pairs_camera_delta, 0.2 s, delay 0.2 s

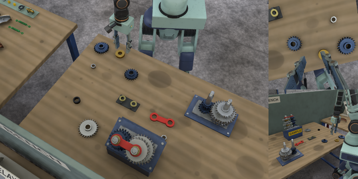R -57 -211 1320, -1 57 82, -87 -42 28, 50. Base. Camera 1131, 0 -52 -85

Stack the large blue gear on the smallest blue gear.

position x=-74 y=-31 z=+55 rotation rx=+2.4 ry=+0.9 rz=-0.1 | base forward=+0 left=+0 turn_left=+0.0
